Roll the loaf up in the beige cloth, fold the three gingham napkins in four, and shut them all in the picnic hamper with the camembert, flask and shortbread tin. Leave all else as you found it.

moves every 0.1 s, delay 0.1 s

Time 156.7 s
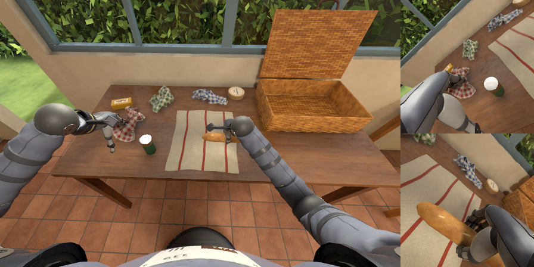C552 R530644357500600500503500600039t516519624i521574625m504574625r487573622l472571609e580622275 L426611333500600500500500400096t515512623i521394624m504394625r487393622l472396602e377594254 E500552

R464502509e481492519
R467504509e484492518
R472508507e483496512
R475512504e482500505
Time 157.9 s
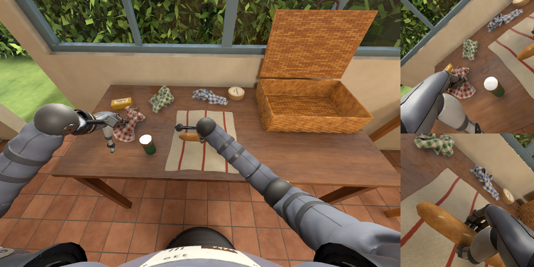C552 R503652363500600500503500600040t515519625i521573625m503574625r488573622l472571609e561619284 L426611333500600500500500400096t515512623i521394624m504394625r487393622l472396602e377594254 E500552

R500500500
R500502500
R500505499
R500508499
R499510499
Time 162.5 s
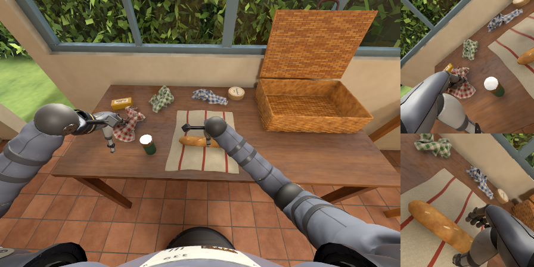C552 R512644356500600500499500600073t515503625i521590626m504590625r488591622l472592608e571620281 L426611333500600500500500400096t515512623i521394624m504394625r487393622l472396602e377594254 E500552

R529497480499496500500
R529497480500495499500
R530497479500495500500
R529497480499496500500
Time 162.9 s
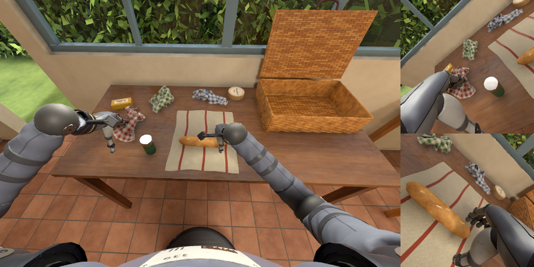C552 R524643348500600500493500600073t515503625i521590626m504590625r488591622l472592608e584621273 L426611333500600500500500400096t515512623i521394624m504394625r487393622l472396602e377594254 E500552

R527497481499497500500
R524497484500497500500
R516499489500497500500
R509500494
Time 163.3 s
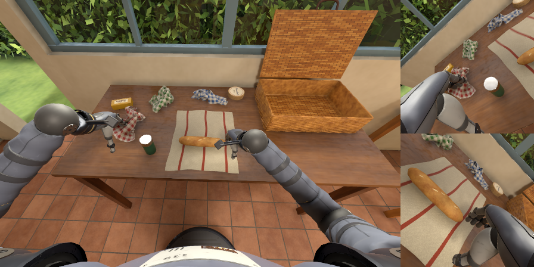C552 R536642340500600500487500599073t515503625i521590626m504590625r488591622l472592608e596619264 L426611333500600500500500400096t515512623i521394624m504394625r487393622l472396602e377594254 E500552

R503500498
hold
hold
Rt500508500i500494500m500492500r500492500l501492501 L502501500t500492501i500508501m500508500r500508500l500506503
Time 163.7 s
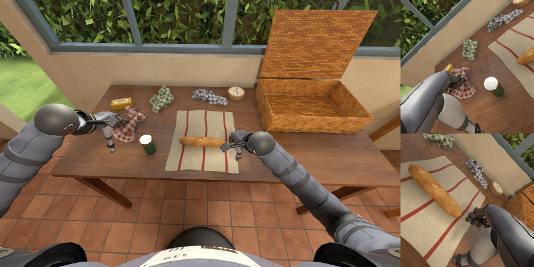C552 R538642338500600500486500599073t515503625i521590626m504590625r488591622l472592608e599619262 L426611333500600500500500400096t515512623i521394624m504394625r487393622l472396602e377594254 E500552

R500501499500501500500t500511500i500490500m500488500r500489500l501488501 L506503500t500489501i500512501m500512500r500512500l500509505
R500503497500502500500t500511500i500490500m500488500r500489500l500488500 L515508500t500487501i500513501m500512500r500512500
R499505495501503500500t500510500i500490500m500495500l500497500 L523513500501501500500t500488500i500511500m500512500r500512500l501506503
R499505495501504500500t500503500i500495500m500495500r500495500l500497500 L529516500t500488500i500511500m500512500r500512500l501509503
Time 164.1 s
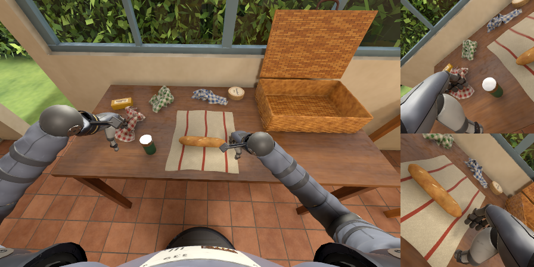C552 R538642338500600500487500599053t515513625i521581626m504580625r488581622l473580609e599619262 L429613333500600500500500400080t515501624i521406626m504405625r488405622l472403606e379596255 E500552

R499506494501504500500t500502500i500496500r500496500l500498500 L531517500501501500500t500488500i500510500m500512500r500512500l500510502
R500506494501504500500i500497500m500499500e501502495 L532518500501501500500t500488500i500511500m500512500r500512500l500513501
R500506494501504500500t500508499i500494499m500498500 L532518500502501500500t500497500i500502500m500501500r500505500l499506499
R500506494501504500500t500502500i500499500m500499500 L532518500t501485498i500508499m500503499r500505500l500505498
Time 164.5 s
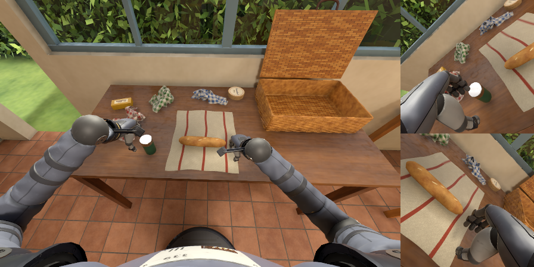C552 R538644336500600501492499600043t515517625i521575626m504575625r488576622l473577609e598620259 L440619334500600501499501400055t515488625i521418626m504418625r488418622l473416611e386605259 E500552

R499507494500504500500i500502500 L531518499501501500500t500498500i500504500m500504500l500498499
R498506494500504500500t500498500i500503500 L529520499t500498500m500505500l500502500
R499506494501504500500 L526524500501501500500t500496500i500504500m500501500
R499507495501503500500 L521528500t500501500i500500499m500501500
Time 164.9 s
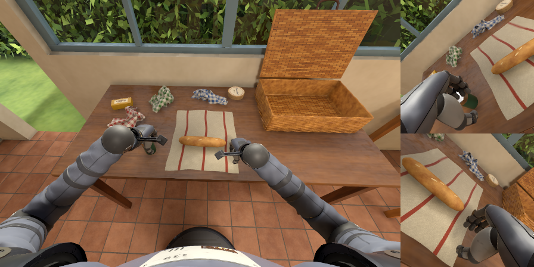C552 R537647333500600502499498600040t515519624i521574626m504574625r488575622l473577609e597622256 L455628334500600503498503400040t515480624i521426626m504425625r488425622l473421609e395612263 E500552

R499508496501502500500 L518530499i500499500
R499509498 L516532499
R500510499500501500500 L515533500
R501510500 L514531500
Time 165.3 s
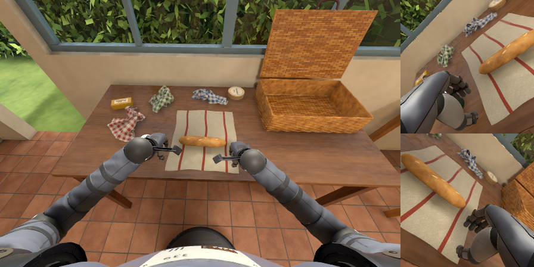C552 R537651331500600504503496600040t515519624i521574625m504574625r488575622l473577609e596623253 L464641334500600503497503400040t515480624i521426625m504425625r488425622l472423609e402618260 E500552

R501510500 L511528500
R500510500 L507523500
R500511500 L503518500
R499510500 L501515499
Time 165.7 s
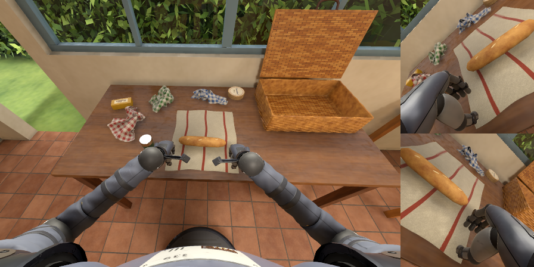C552 R537655331500600504503496600040t515519624i521574625m504574625r488575622l473577609e596623252 L468653334500600503497503400040t515480624i521426626m504426625r488425622l472423609e406621257 E500552

R500508500 L500513500
R500506500 L500509500
L500505500
hold
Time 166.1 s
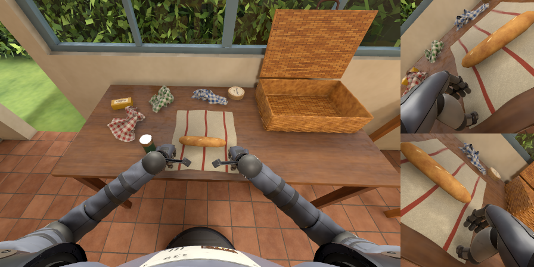C552 R537659331500600504503496600040t515519624i521574625m504574625r488575622l473577609e596624250 L469659334500600503497503400040t515480624i521426626m504426625r488425622l472423609e407622255 E500552

hold
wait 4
R500501500
R500502500 L500501500
R500504499499500500500 L500503500499500500500
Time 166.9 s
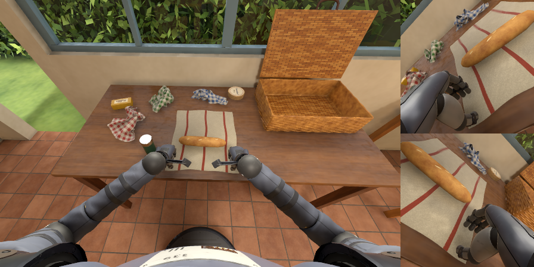C552 R537659331500600504503496600040t515519624i521574625m504574625r488575622l473577609e595624250 L469659334500600504497504400040t515480624i521426626m504426625r488425622l472423609e407622255 E500552

R500506499498500500500 L500506499
R500507500 L500507500498500500500
R500506500499500500500 L500507500
R500504500 L500504500
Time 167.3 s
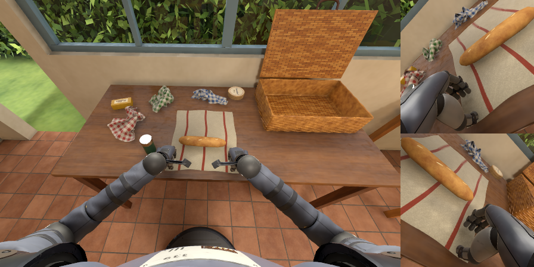C552 R537661331500600502503498600040t515519624i521574625m504574625r488575622l473577609e595624250 L469661334500600502497502400040t515480624i521426626m504426625r488425622l472423609e407622255 E500552

R500502500
hold
hold
hold
R500502500 L500502500e497497502
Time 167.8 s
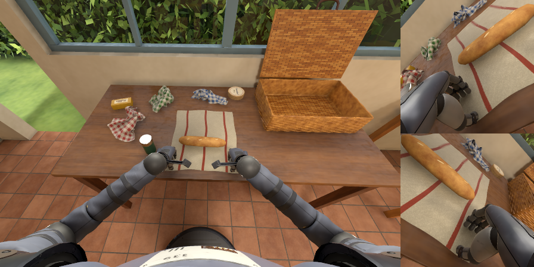C552 R537662331500600501503499600040t515519624i521574625m504574625r488575622l473577609e595624250 L469662333500600501497501400040t515480624i521426626m504426625r488425622l472423609e407623255 E500552

R500503500 L500503500e498498502
hold
L500502500
Lt499500500
hold
Rt500504500i500496500m500496500r500495500l500496500 Lt500496500i500505500m500504500r500504500l500504500
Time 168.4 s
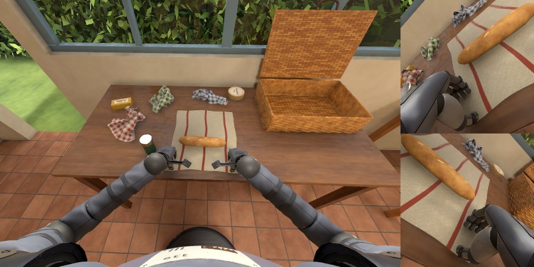C552 R537663331500600501503499600040t515519624i521574625m504574625r488575622l473577609e595624250 L469663334500600501497501400040t515481624i521426626m504426625r488425622l472423609e407622256 E500552

R500502501t500505500i500495500m500495500r500494500 L500502501i500506500m500505500r500505500
R500501502i500495500m500495500r500494500l500495500 L500501502t500496500i500506500m500505500r500505500l500505500
R500501503t500504500i500495500m500495500r500494500l500495500 L500501503t500496500i500506500m500505500r500505500l500505500
R501501504t500504500i500495500m500495500r500494500l500495500 L500501503i500506500m500505500r500505500l500505500
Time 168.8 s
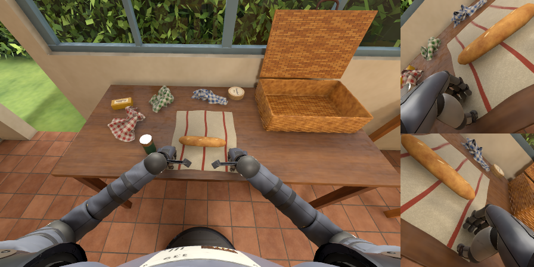C552 R537663332500600501503499600031t515523624i521569625m504569625r488569622l472572609e595624251 L469663334500600501497501400031t515477624i521431626m504431625r488430622l472428609e407622256 E500552

R501501503i500495500m500495500r500494500l500495500 L500501503t500496500i500506500m500505500r500505500l500505500
R500501503t500504500i500495500m500495500r500494500l500495500 L500501503t500496500i500507499m500505500r500505500l500505500
R500501503t500504500i500495500m500495500r500494500l500495500 Lt500496500i500507499m500505500r500505500l500505500
R500501503t500505500i500495500m500495500r500494500l500495500 L500501503t500496500i500506500m500505500r500505500l500506500
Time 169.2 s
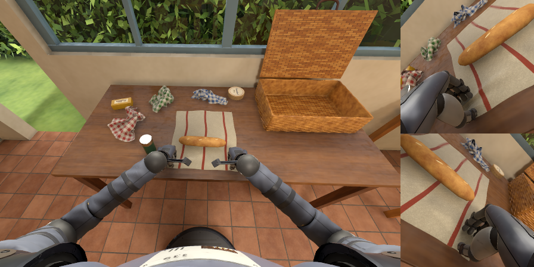C552 R537663333500600501503499600022t515526624i521563625m504562626r488561622l472565609e594624251 L469663335500600501497501400021t515474624i521439625m504437625r488437622l472435609e407622257 E500552

R500501503t500505500i500495500m500495500r500494499l500495500 L500501503t500495500i500505500m500505500r500505500l500506500
R500501503t500505500i500494500m500495500r500494499l500495500 L500501503t500495500i500505500m500505500r500505500l500506500
R501501503t500505500i500494500m500494500r500494500l500494500 L500501503t500495500i500506500m500505500r500505500l500506500
R501501503t500505500i500494500m500494500l500494500 L500501503t500495500i500506500m500505500r500505500l500506500
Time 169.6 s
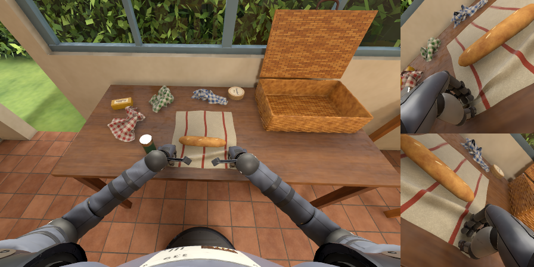C552 R537663334500600501503499600012t515531624i521557626m504557626r488554621l472560609e594624252 L469663336500600501497501400011t515470624i521444626m504443625r488442622l472441609e408622258 E500552

Rt500506500i500494500m500494500r500495500l501494500 Lt500494500i500507499m500505500r500506500l501506500
Rt500506500i500494499m500494500r500496500l501494500 L499502501t499495500i500506498m500505500r500506500l501506500
Rt500506500i500494499l500495500 Lt499495500m500505500r500506500
Rt500506500m500497499 Lt499493500m500505500
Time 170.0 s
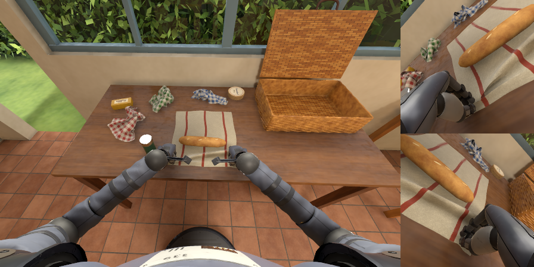C552 R537663335500600501503499600000t515537625i521549625m504549626r488548622l472551610e594624253 L469663337500600501497501400000t516465625i521451625m504449626r488450622l472450610e408622258 E500552

Rt500507499 L500502500499500500500t499497499i499500500m500501499
Rt500509499 Lt501485495i499507497m500504497
Lt502475490i498513495m501508496
Rt500506499i499500500 L499502500t503469486i498517493m501510496
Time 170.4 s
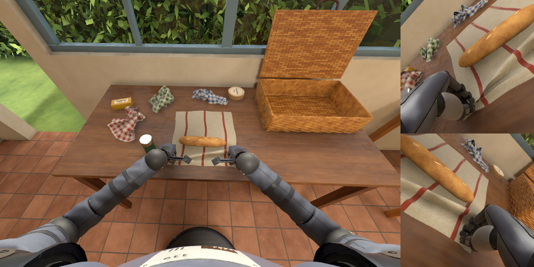C552 R537663335500600501503499600000t515540625i521550625m504547625r488547622l472549609e594624253 L469663337500600501497501400000t515463625i521451625m504451625r488453622l473451610e408622258 E500552

Rt501515494i499493498m500496498
Rt502525489i498487495m500493497
Rt503530485i498482492m501491495 Lm500508495
L499502500
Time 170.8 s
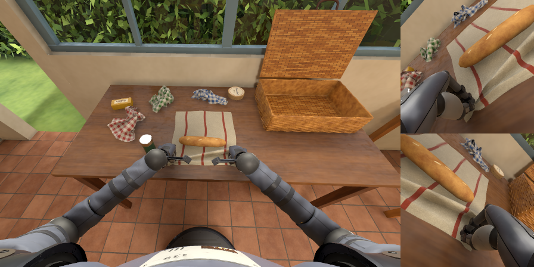C552 R537663335500600501503499600000t514544624i520552626m504547625r488547622l472549609e594624252 L469663337500600501497501400000t515460624i521452625m504453626r488453622l473451610e408622258 E500552

R500499500 L499501500
R499496500 L500497500
R499493500 L500494500
R500491500 L500492500
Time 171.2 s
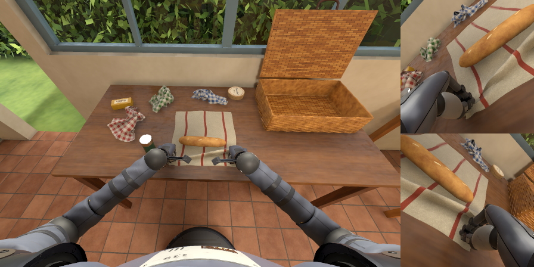C552 R537662334500600501503499600000t516546624i523551626m506546625r488547622l472549609e594624252 L469662337500600501497501400000t513455623i522451625m503456624r488453622l473451610e408622258 E500552

R500491500 L500491500
R500492501 L500491500
R500492501t499502499i498497499m498503500r500504500l501504500 L500492500
R500494500 L500494500
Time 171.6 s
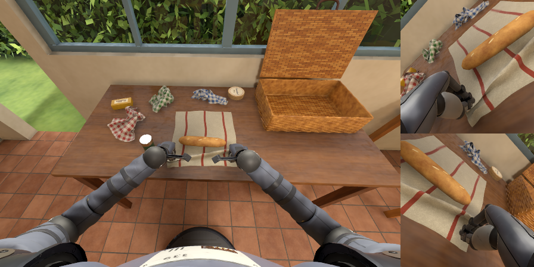C552 R537658335500600501503499600000t516545624i523552626m506547625r488547622l472549609e594624253 L469658337500600501497501400000t513455623i522451625m503456624r488453622l473451610e407622259 E500552

R500497500t500504498i498495498l500503500 Lt502498500i499502499m501495501r500496500l500496500
L500499500
Rt500503499i500496499 Lt502491497i499507497m501498500
Rt500502499i500497499
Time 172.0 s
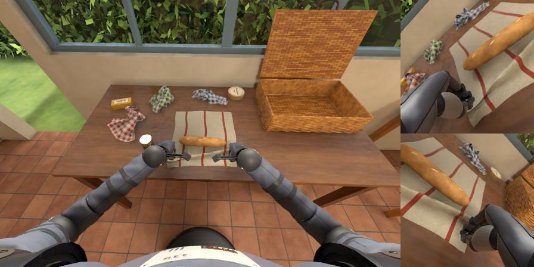C552 R537657335500600501503499600000t515544624i521553626m504549625r488551622l472553609e594624254 L469657337500600501497501400000t515455623i522448626m504453624r488450622l473448609e407621259 E500552

Lt501496498i499506498m500499500
Rt499501499 Lt500503500i499503499m499497501
Rt499502499 Li499503499
Rt500503499 Lt500501500
hold
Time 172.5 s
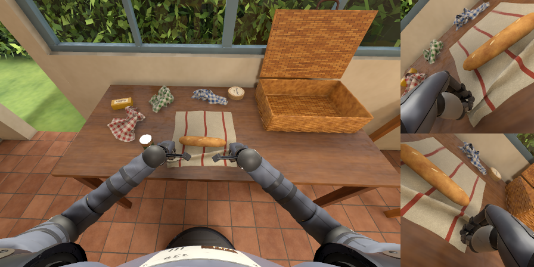C552 R537657335500600501503499600000t515543624i522552626m504549625r488551622l472553609e594624254 L469657337500600501497501400000t514457623i522448626m503451625r488449622l473447610e407621259 E500552

R500500500500499500500t499497500i500503500m499506501r499505501l499505501 L500500500500501500500t500505501i500496501m500494502r499495501l498495501
R500500500500498500500t499479502i500515502m499522503r499519502l497519503 L500500500500502500500t500521502i501485502m499479503r499484502l497482503
R499500500500494500500t499465501i502529501m500534503r500529501l498528502 L501499499500506500500t501533501i501470501m499465501r499466500l498470501
R499499499499489500500t500466500i500533499m500530499r501530499l500528499 L501499499500511500500t500533500i500467499m501473499r500472499l502471498
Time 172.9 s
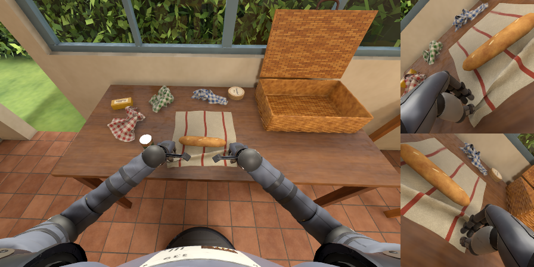C552 R537657335500600501502499600005t514538624i522557627m504557626r487558623l471560611e595624254 L469657337500600501496501400006t514464624i522443627m503442627r487443623l470440611e407621259 E500552

R499499500500485500500i499522498l502518497e517489506 L502499499500515500500t500521499r501484498l503483497
R498499500500483500500m500509498r500510498l502511497 L502500498500517500500i499489498m501491498r501491499l502490497
R498500500500483500500i499503499r500504499l502505498 L502500498500518500500i499497499m500494499
R498500500500483500500t501500500i499500499 L501499498500517500500t501500500
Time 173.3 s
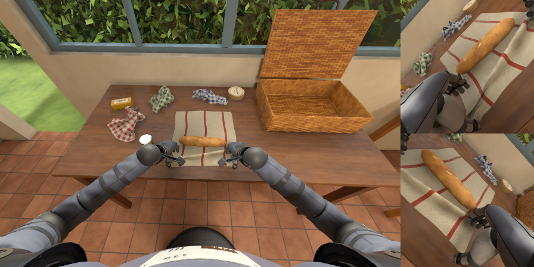C552 R536657334500600501478499598070t514504624i522589626m504588626r488588622l471590609e601620256 L470657336500600501472501404070t514496624i522411626m504413625r487413622l472410609e402618261 E500552

R498499500500483500500 L501499498500517499500
R498499499500482500500 L502499498500517499500
R498499500500482501500 L502500498500517500500
R498500500499483501500 L502500498500517500500
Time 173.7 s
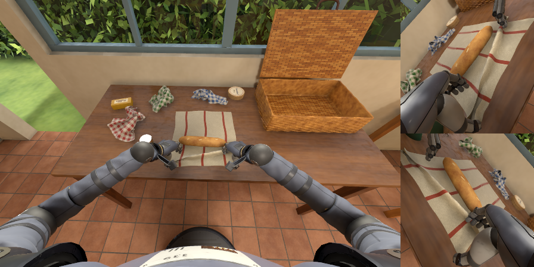C552 R535657334500600501454499589070t515504625i521589625m504589626r488590622l472591608e606615259 L471657335500600501448501414071t515496624i521410626m504410625r487411622l472408608e396613263 E500552

R498500500499483500500 L502499498500518500500
R498499500500483500500 L501499498500518500500
R498499500500483500500 L501500498499517500500
R498499500500483500500 L502500498499517500500
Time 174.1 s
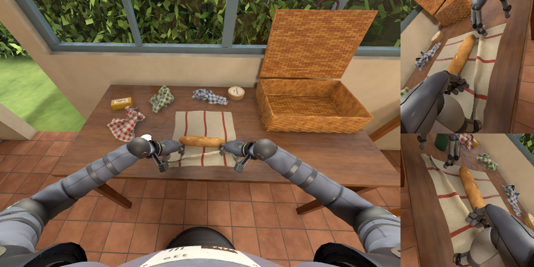C552 R534656334500600501433499574070t515504625i521589625m504589626r488590622l472591608e610610263 L471656335500600501428501431070t515496624i521410626m504410625r487411622l472408608e393608266 E500552

R498500499500483500500 L502499499500517500500
R498499499500483500500 L502499499500517499500
R498499500499482500500 L502500498500517500500
R498499500499482501500 L502499498500518500500
